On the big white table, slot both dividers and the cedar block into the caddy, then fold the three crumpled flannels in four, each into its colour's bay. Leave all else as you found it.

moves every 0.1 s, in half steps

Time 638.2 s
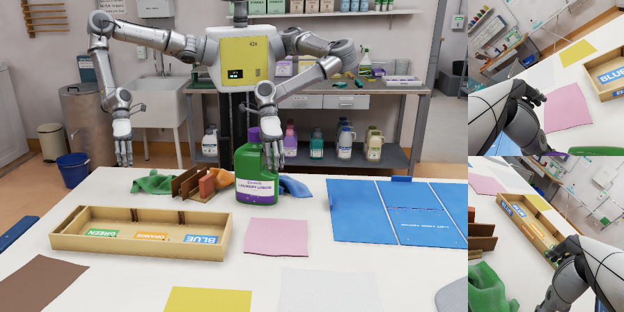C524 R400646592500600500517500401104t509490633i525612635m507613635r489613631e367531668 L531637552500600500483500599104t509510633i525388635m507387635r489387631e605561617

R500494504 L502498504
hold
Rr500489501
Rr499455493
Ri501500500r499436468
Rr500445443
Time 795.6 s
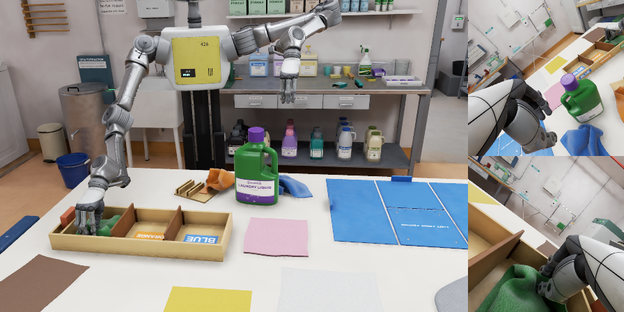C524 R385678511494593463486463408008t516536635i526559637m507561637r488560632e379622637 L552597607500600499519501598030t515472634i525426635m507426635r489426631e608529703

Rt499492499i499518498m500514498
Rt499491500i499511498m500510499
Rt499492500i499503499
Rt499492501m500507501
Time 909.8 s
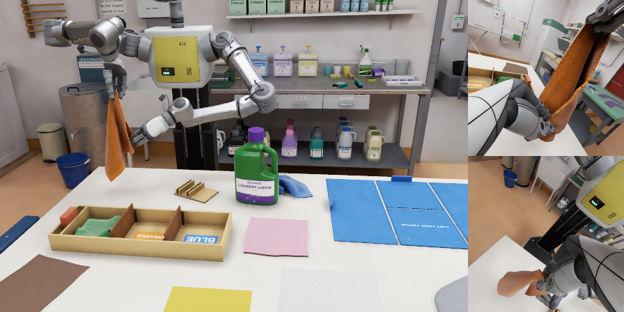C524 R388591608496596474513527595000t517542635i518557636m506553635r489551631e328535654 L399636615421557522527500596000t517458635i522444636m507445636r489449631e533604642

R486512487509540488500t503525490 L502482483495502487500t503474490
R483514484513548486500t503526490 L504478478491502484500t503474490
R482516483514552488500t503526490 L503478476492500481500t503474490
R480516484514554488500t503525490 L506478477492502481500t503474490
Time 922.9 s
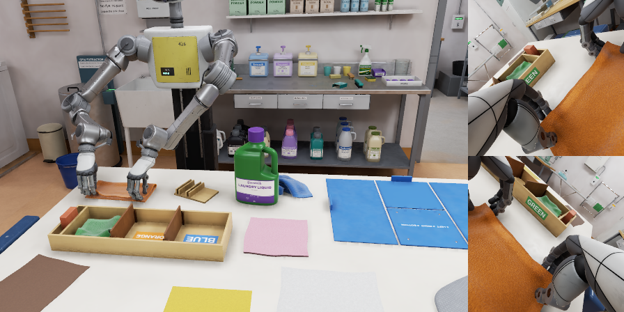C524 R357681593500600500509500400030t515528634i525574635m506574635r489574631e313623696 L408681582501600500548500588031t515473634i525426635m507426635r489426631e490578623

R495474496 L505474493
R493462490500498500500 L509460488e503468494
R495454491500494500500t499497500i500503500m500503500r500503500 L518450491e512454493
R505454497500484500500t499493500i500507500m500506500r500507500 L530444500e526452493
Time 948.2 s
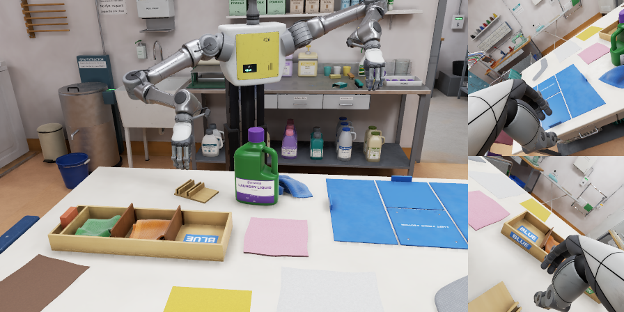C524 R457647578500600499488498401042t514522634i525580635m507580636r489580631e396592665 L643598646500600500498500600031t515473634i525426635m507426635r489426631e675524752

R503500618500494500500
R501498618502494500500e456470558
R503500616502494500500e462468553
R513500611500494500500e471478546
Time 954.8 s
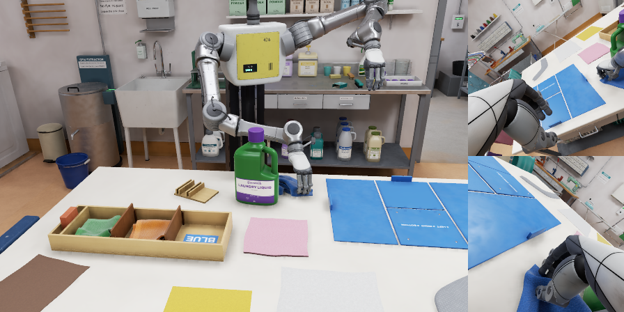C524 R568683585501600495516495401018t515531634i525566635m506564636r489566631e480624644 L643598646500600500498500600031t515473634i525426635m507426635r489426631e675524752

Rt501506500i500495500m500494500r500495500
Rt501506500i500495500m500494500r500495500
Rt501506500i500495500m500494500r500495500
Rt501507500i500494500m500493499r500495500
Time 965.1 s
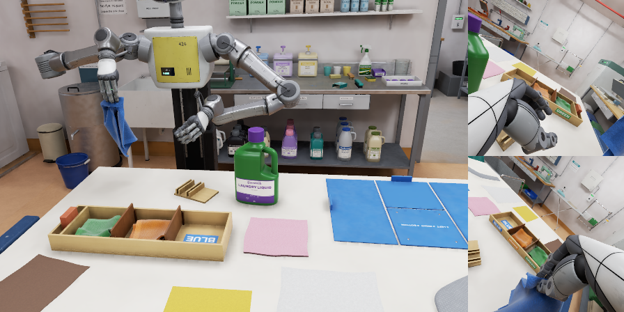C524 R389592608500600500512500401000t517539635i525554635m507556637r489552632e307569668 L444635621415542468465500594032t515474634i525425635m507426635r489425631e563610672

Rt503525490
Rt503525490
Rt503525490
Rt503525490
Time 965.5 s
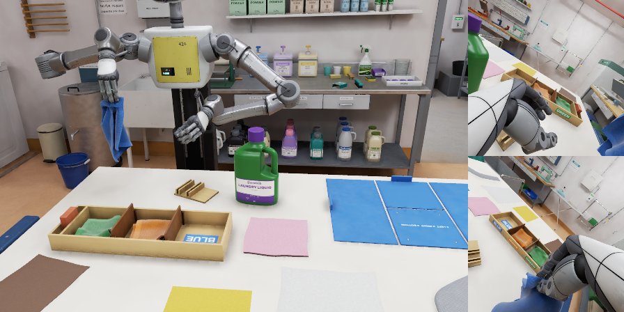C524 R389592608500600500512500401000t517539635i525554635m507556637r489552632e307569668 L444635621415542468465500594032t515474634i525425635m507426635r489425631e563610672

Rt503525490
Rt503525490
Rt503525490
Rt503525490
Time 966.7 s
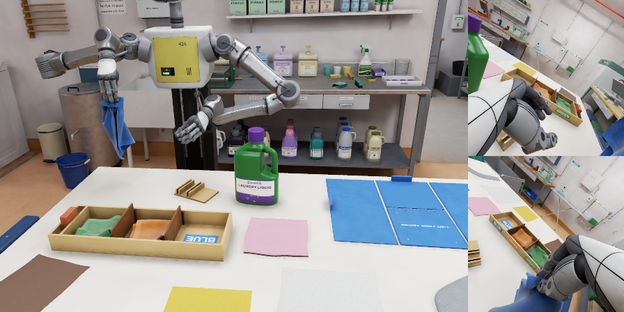C524 R389592608500600500512500401000t517539635i525554635m507556637r489552632e307569668 L444635621415542468465500594032t515474634i525425635m507426635r489425631e563610672

Rt503525490
Rt503525490
Rt503525490
Rt503525490
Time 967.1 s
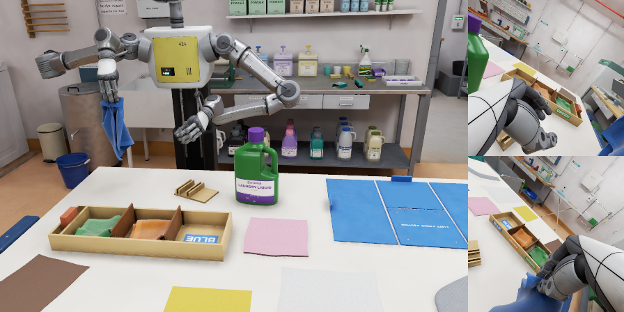C524 R389592608500600500512500401000t517539635i525554635m507556637r489552632e307569668 L444635621415542468465500594032t515474634i525425635m507426635r489425631e563610672

Rt503525490
Rt503525490
Rt503525490
Rt503525490
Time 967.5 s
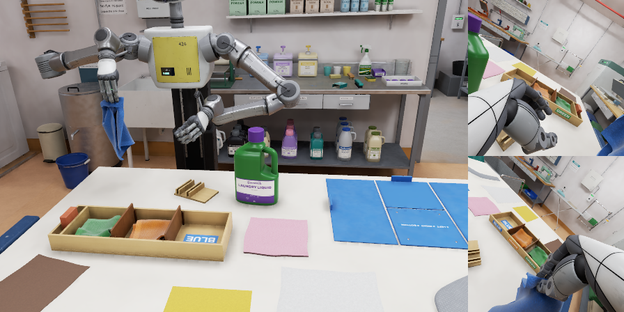C524 R389592608500600500512500401000t517539635i525554635m507556637r489552632e307569668 L444635621415542468465500594032t515474634i525425635m507426635r489425631e563610672

Rt503525490
Rt503525490
Rt503525490
Rt503525490
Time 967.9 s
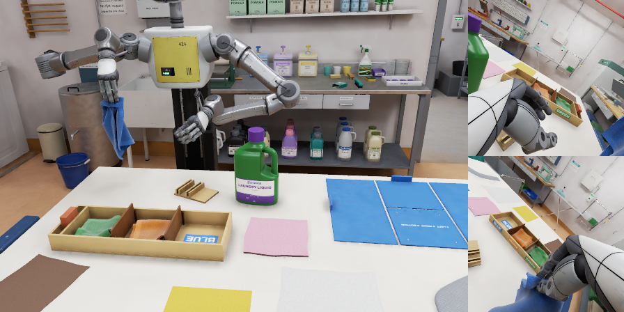C524 R389592608500600500512500401000t517539635i525554635m507556637r489552632e307569668 L444635621415542468465500594032t515474634i525425635m507426635r489425631e563610672

Rt503525490
Rt503525490
Rt503525490
Rt503525490
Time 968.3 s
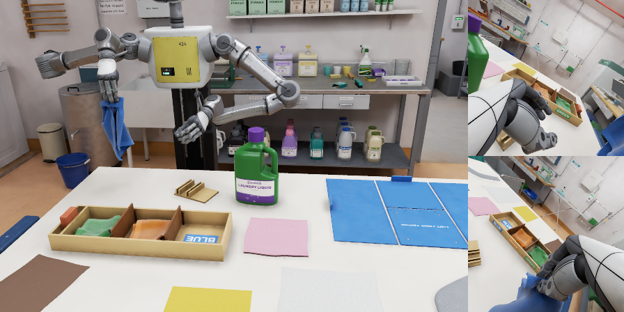C524 R389592608500600500512500401000t517539635i525554635m507556637r489552632e307569668 L444635621415542468465500594032t515474634i525425635m507426635r489425631e563610672

Rt503525490
Rt503525490
Rt503525490
Rt503525490
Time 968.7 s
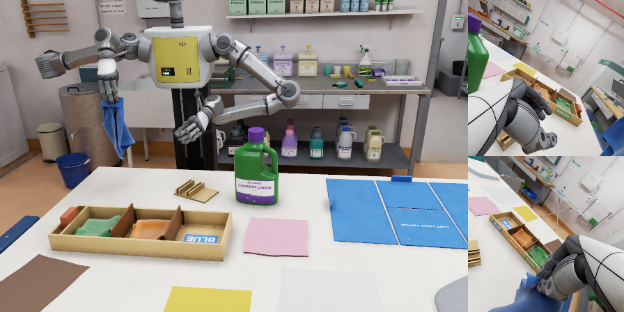C524 R389592608500600500512500401000t517539635i525554635m507556637r489552632e307569668 L444635621415542468465500594032t515474634i525425635m507426635r489425631e563610672

Rt503525490
Rt503525490
Rt503525490
Rt503525490
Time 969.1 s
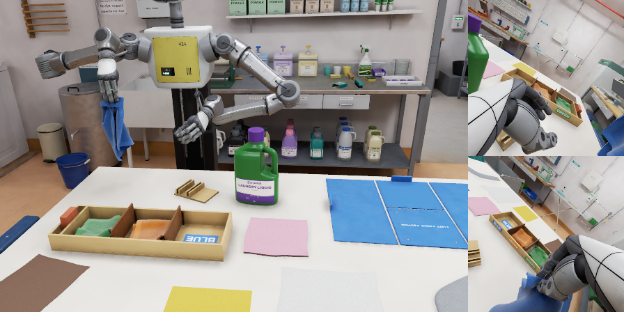C524 R389592608500600500512500401000t517539635i525554635m507556637r489552632e307569668 L444635621415542468465500594032t515474634i525425635m507426635r489425631e563610672

Rt503525490
Rt503525490
Rt503525490
Rt503525490
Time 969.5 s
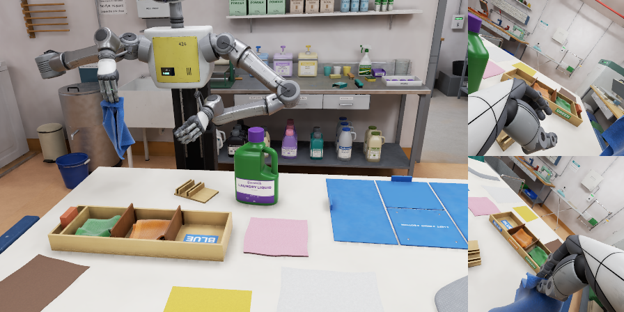C524 R389592608500600500512500401000t517539635i525554635m507556637r489552632e307569668 L444635621415542468465500594032t515474634i525425635m507426635r489425631e563610672

Rt503525490
Rt503525490
Rt503525490
Rt503525490
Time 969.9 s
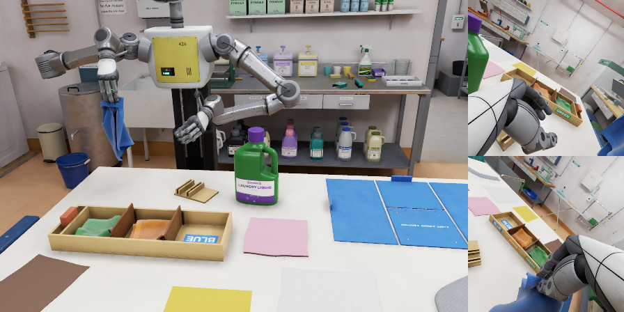C524 R389592608500600500512500401000t517539635i525554635m507556637r489552632e307569668 L444635621415542468465500594032t515474634i525425635m507426635r489425631e563610672

Rt503525490
Rt503525490
Rt503525490
Rt503525490
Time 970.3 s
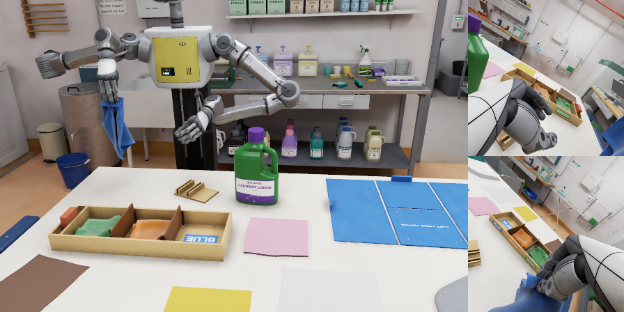C524 R389592608500600500512500401000t517539635i525554635m507556637r489552632e307569668 L444635621415542468465500594032t515474634i525425635m507426635r489425631e563610672

Rt503525490
Rt503525490
Rt503525490
Rt503525490
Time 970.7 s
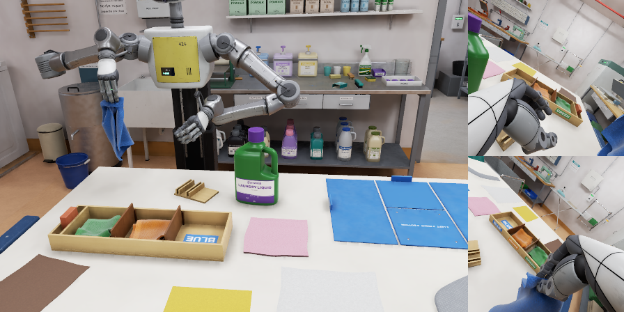C524 R389592608500600500512500401000t517539635i525554635m507556637r489552632e307569668 L444635621415542468465500594032t515474634i525425635m507426635r489425631e563610672

R499498503500496500500t503525490 L498498501
R499498503500490500500t503526490 L492498497500502500500e496508500
R499498503500478500500t503525490 L485498492499506503500e490516503
R499498503500464500500t503525490 L476498488498508505500e487524505
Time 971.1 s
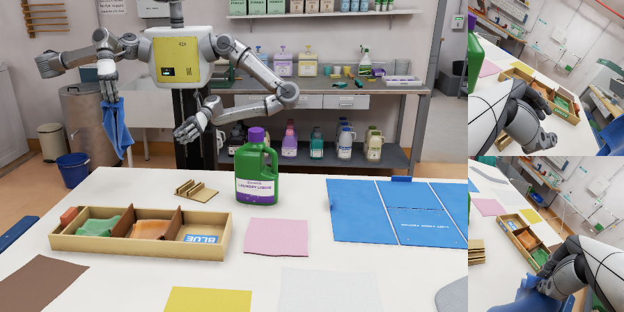C524 R389593608500600500523500403000t517539635i525554635m507556637r489552632e306569669 L442635619414541470467499594032t515474634i525425635m507426635r489425631e562612673

R499496503499452498500t503525490 L469496485498510505500e482528505
R499496503499446498500t503525490 L464496483498512505500e477532503
R499498503500444500500t503525490 L462498479498514505500e474532502
R499500503502442499500t503525491 L462498479498514505500e471534502
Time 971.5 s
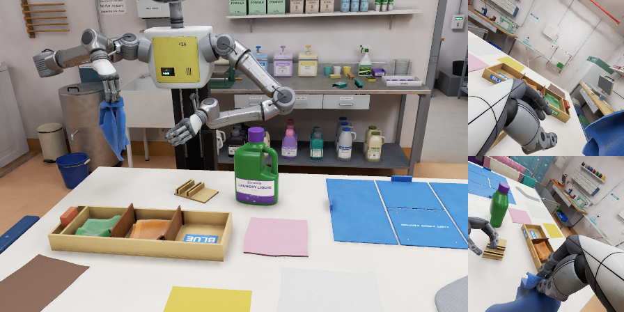C524 R389593608499600500558500419000t517539635i525554635m507556637r489552632e302568673 L434635615410538478476499597032t515474634i525425635m507426635r489425631e557618673

R501498502501442497500t503525491 L464498478498512505500e469532501
R501498502499442498500t503525491 L464498478498512505500e468532499
R501496502500444500500t503525490 L462496479498512505500e465530498
R499496503500444500500t503525490 L460496480499512507500e462532497
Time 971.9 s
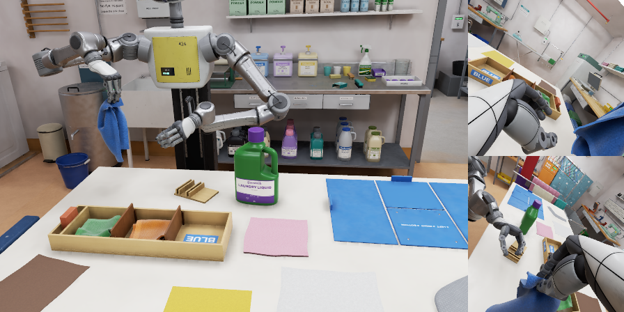C524 R389592608500600500586500449000t517539635i525555635m507556637r489552632e301567674 L426634611407534486485499599032t515474634i525425635m507426635r489425631e551624673

R501496502500450500500t503525490 L458498481498512505500e459532495
R501498502500460500500t503525490 L456502485497510504500e454532490
R502498504500474500500t503525490 L449504489497506504500e451526485
R500498504500486500500t503525490 L447506494
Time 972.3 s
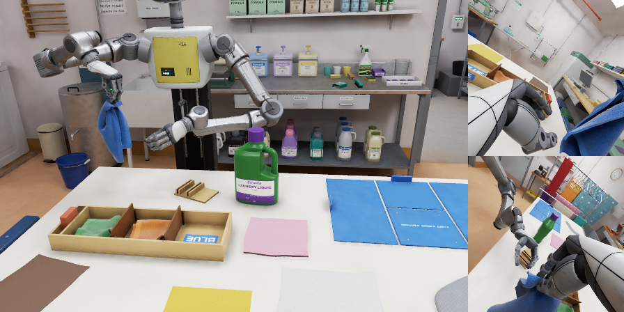C524 R389592608500600500596500472000t517539635i525555635m507556637r489552632e304567671 L416635607405531492491500600032t515474634i525425635m507426635r489425631e542631672

Rt503525491 L449506498
Rt503525491 L462506500
Rt503525490 L476504501
Rt503525490
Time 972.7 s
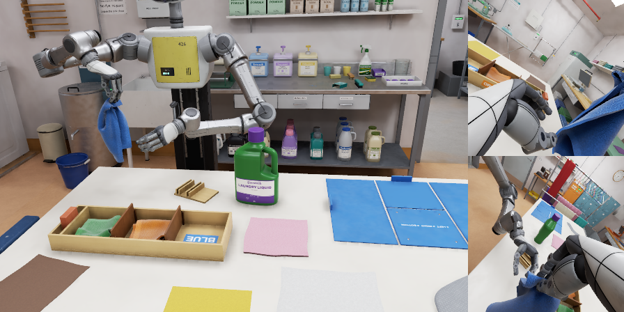C524 R388592608500600500596500473000t517539635i525555635m507556637r489552632e304567671 L409636607405531492491500600032t515474634i525425635m507426635r489425631e534634670

Rt503525490
Rt503525490
Rt503525490 L501498502
Rt503525490
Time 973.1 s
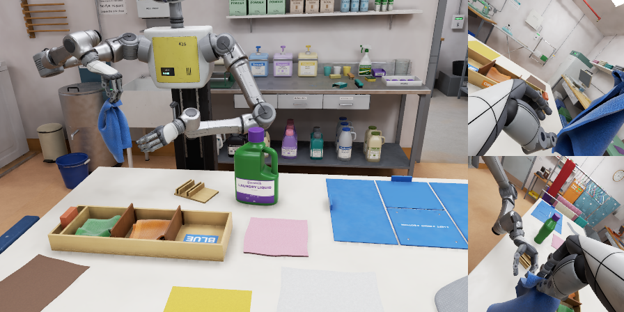C524 R389592608500600500596500473000t517539635i525555635m507556637r489552632e304567671 L409637607405531492491500600032t515474634i525425635m507426635r489425631e534634670

Rt503525490
Rt503525490
R504498503t503525490
Rt503525490
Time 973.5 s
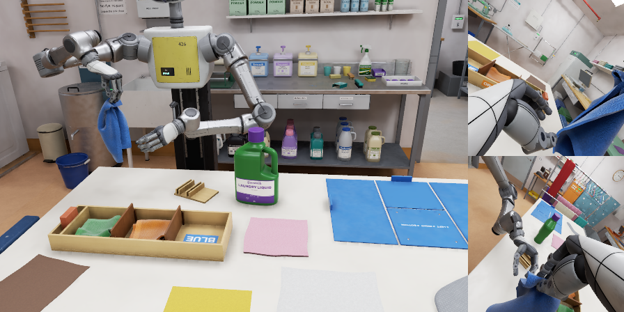C524 R389592608500600500596500473000t517539635i525555635m507556637r489552632e304567671 L409637607405531492491500600032t515474634i525425635m507426635r489425631e534634670

Rt503525490
Rt503525490
Rt503525490
Rt503525490
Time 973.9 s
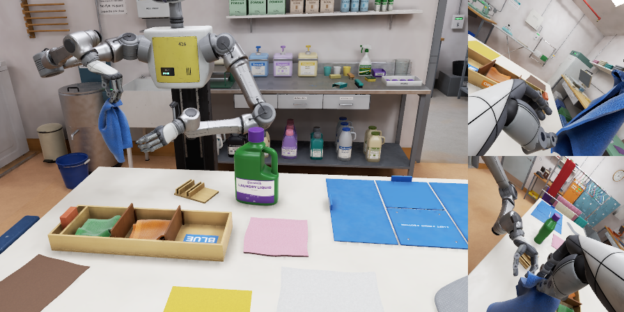C524 R389592608500600500596500473000t517539635i525555635m507556637r489552632e304567671 L409637607405531492491500600032t515474634i525425635m507426635r489425631e534634670

Rt503525490
Rt503525490
Rt503525490
Rt503525490
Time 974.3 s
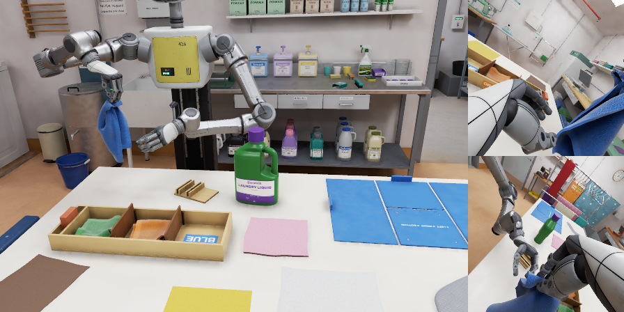C524 R389592608500600500596500473000t517539635i525555635m507556637r489552632e304567671 L409637607405531492491500600032t515474634i525425635m507426635r489425631e534634670

Rt503525490
Rt503525490
Rt503525490
Rt503525490
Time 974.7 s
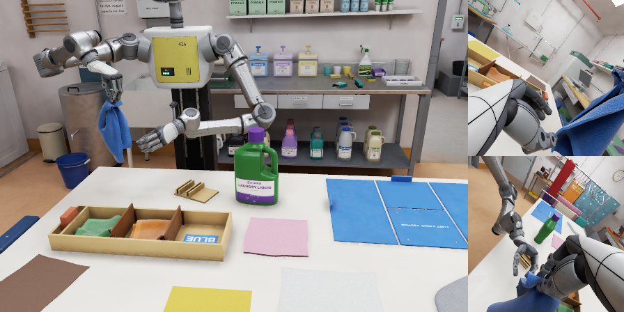C524 R389592608500600500596500473000t517539635i525555635m507556637r489552632e304567671 L409637607405531492491500600032t515474634i525425635m507426635r489425631e534634670

Rt503525490
Rt503525490
Rt503525490
Rt503525490
